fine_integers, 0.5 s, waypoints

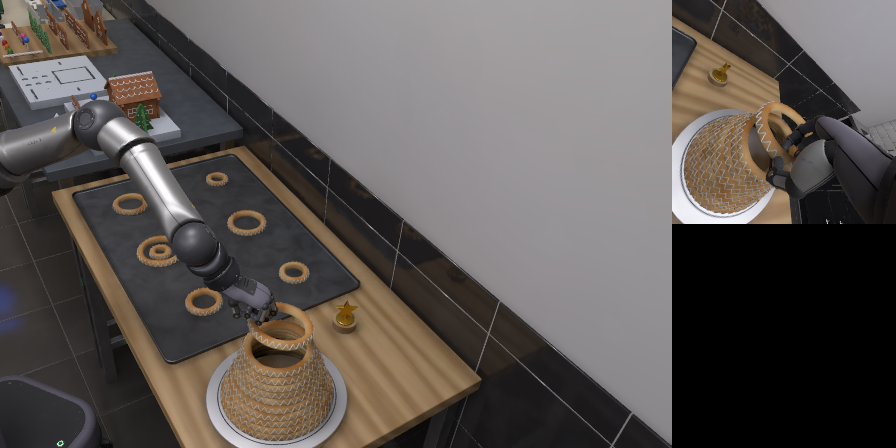R 61 -743 200, 0 1 -100, 28 -96 -1, 4, tips 15 27 90, 15 50 92, 6 38 53, -8 35 47. Base. Camera -652 -1095 1022, 77 23 -60, 35 -93 9
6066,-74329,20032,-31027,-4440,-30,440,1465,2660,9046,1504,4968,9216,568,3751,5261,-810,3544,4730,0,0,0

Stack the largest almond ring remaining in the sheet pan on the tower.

5044,-74367,16271,-31177,-4174,-40,0,1568,3536,8574,1702,3989,8655,568,3702,5330,-807,3508,4762,-5,-12,0
